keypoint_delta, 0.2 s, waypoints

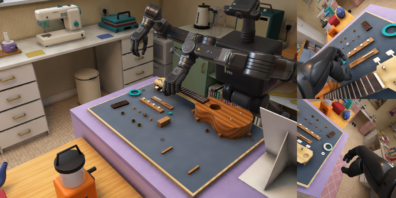R -48 508 1335, 0 100 0, -76 0 -65, 20, tips 15 29 125, 24 64 126, 6 64 125, -10 40 66, -21 39 60. L 103 606 1063, 2 100 1, 76 -2 65, 14, tips 17 -26 107, 17 -68 108, 6 -44 74, -10 -40 66, -21 -39 59. Base. Camera 686, 0 51 86, 100 1 0

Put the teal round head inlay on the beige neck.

R500500500496500498503500504t500500500i500500500m500500500r500500500l500500500 L493513451502500501495499496t500503499i500500500m500500500r500500500l500500500 B500500500
